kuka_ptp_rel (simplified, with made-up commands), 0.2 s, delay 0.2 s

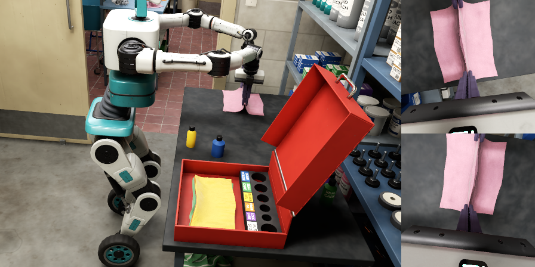R joints 91 6 -96 61 -83 78 -27, 557 15 53, 3 14 -99, 99 -15 1, 3. L joints 92 32 -99 63 -77 81 -69, 588 214 53, -1 -14 -99, -99 15 -1, 2. Torso joints 324. Base. Camera 136 -1497 780, 13 85 -51, 99 -10 9

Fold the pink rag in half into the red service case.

R: PTP_REL {A1 2.50, A2 0.30, A3 1.37, A4 0.54, A5 1.32, A6 2.57, A7 0.49}
R: GRIP(1.4)
L: PTP_REL {A1 2.53, A2 0.33, A3 0.97, A4 0.55, A5 0.78, A6 2.92, A7 0.69}
L: GRIP(2.1)
